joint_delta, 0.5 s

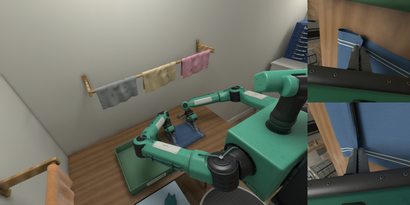R joints 75 14 -94 71 114 -99 -32, 520 -29 806, -67 2 -75, 75 -1 -67, 2. L joints 76 30 -96 79 111 -102 -41, 521 175 803, -67 1 -75, 75 -2 -67, 2. Torso joints 592. Base. Camera -103 559 1730, 74 -32 -60, -48 -87 -13

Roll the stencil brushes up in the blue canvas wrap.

R499500500501498502501501 L499499500499499502498501 B500500500
